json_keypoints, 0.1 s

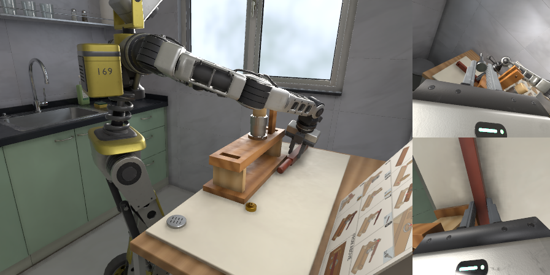R 564 -333 44, 13 33 -93, 41 -88 -25, 25. L 506 -68 260, 65 -76 -9, -67 -62 42, 23. Camera -236 -976 421, 49 81 -31, 86 -52 1
{"right": {"points": [548.2, -372.4, 156.1, 554.4, -312.8, 49.7, 573.0, -352.6, 38.2]}, "left": {"points": [428.1, 22.5, 270.7, 491.6, -81.5, 269.2, 520.1, -55.0, 251.3]}}

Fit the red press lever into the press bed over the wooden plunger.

{"right": {"points": [547.0, -371.8, 166.1, 557.9, -322.9, 56.5, 566.1, -340.4, 51.4]}, "left": {"points": [413.8, 23.3, 270.2, 484.9, -73.7, 265.3, 498.3, -61.4, 256.9]}}
